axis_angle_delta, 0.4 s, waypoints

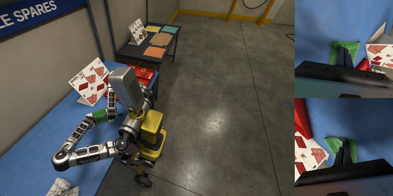R 338 -27 41, 52 -33 -79, -53 60 -60, 4. L 430 56 42, 40 -45 -80, 54 -59 60, 2. Base. Camera -219 475 1005, 25 -63 -74, -93 -37 0

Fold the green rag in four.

right position: -0.2 0.2 -0.5; rotation: -0.52 0.54 0.66 0.1; gripper: 0.6
left position: -0.1 0.3 -0.5; rotation: -0.63 -0.77 0.10 0.9; gripper: 0.0
base: 0.0 0.0 0.0
